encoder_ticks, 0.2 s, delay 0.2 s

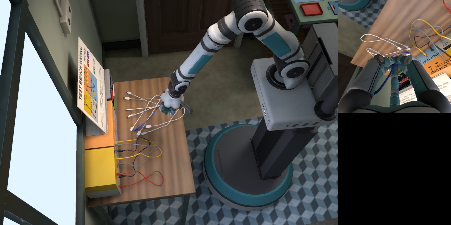R joints 0 33 120 -11 16 21, 555 -11 1002, 20 -5 -98, 96 -19 20, 8, tips 0 -10 146, 10 -3 146, 9 10 146, -7 9 145, -14 -6 146. Torso joints 849. Base. Camera 628 781 2360, -5 -49 -87, -99 11 0
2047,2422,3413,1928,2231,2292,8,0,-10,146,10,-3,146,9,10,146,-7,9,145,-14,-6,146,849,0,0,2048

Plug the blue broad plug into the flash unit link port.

2041,2395,3327,1923,2361,2780,0,0,2,138,-7,2,134,-3,-4,135,3,-5,134,3,1,135,849,0,0,2048
